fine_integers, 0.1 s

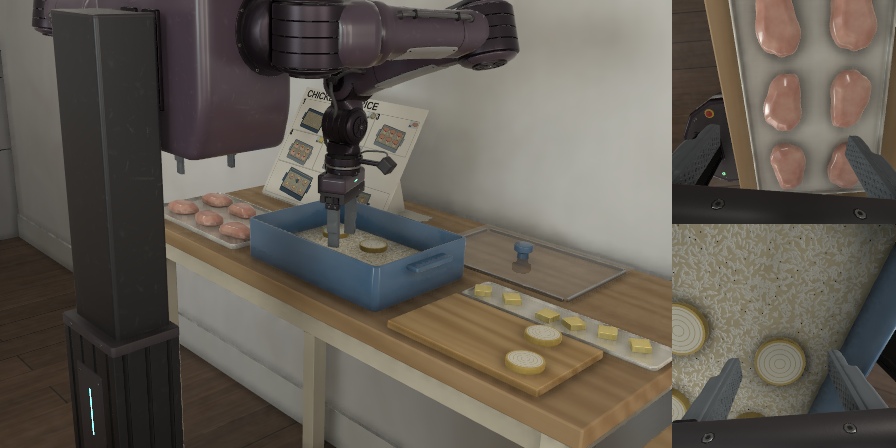R 335 -25 88, 0 0 -100, -91 -42 0, 74. L 323 400 139, 1 0 -100, 98 -18 1, 110. Base. Camera -621 -1003 560, 66 68 -31, 73 -69 2
33461,-2529,8827,26503,-16847,24,7448,32253,39995,13947,24061,20077,29,11000,0,0,0

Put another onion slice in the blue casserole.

33942,-7128,10780,26488,-16825,0,7449,32240,39901,13994,24072,20087,50,11000,4,-6,0
